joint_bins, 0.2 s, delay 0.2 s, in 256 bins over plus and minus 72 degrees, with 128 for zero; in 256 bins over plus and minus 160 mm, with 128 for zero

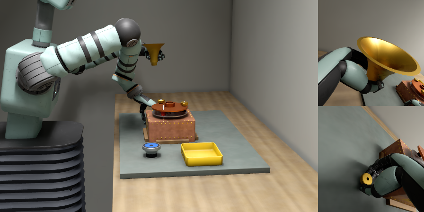R joints 126 24 -112 111 -133 86 -68, 455 13 872, 0 0 -100, 94 -34 0, 18, tips 13 24 104, 20 56 105, 6 54 104. L joints 17 74 14 106 139 -57 51, 499 304 1078, 0 -95 -31, -100 0 0, 28, tips 13 -18 104, 20 -58 105, 6 -59 105. Torso joints 187. Base. Camera 349 -1661 1363, 8 97 -25, 100 -9 -1

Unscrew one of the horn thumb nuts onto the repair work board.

128 128 128 128 128 128 128 68 128 126 128 128 130 128 128 130 128 128 128 128 128 128 128 128 43 128 128 128 128 128 128 128 128 128 128 128 128 128
